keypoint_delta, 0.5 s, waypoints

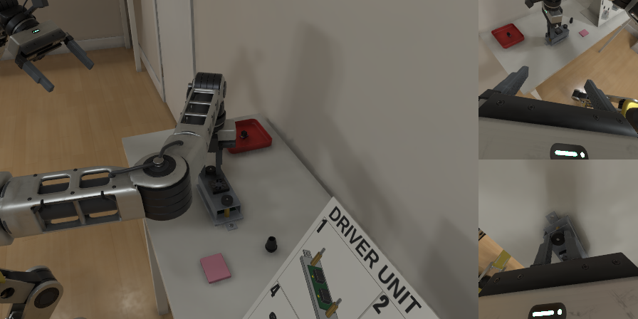R -53 590 764, 0 100 0, 100 0 9, 24. L -374 401 857, 70 63 -33, -46 5 -88, 110. Camera 1450, 1 59 81, 100 -2 0

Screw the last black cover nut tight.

R500501501534500521466500479 L500500500
